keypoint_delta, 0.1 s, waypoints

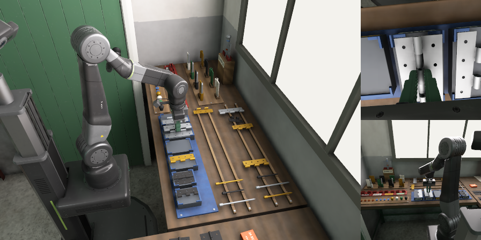R -25 828 936, 0 100 1, -18 -1 98, 11. Base. Camera 881, -1 64 77, 100 2 0

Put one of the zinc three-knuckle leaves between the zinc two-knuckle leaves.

R503501501499500509503501488 B500500500
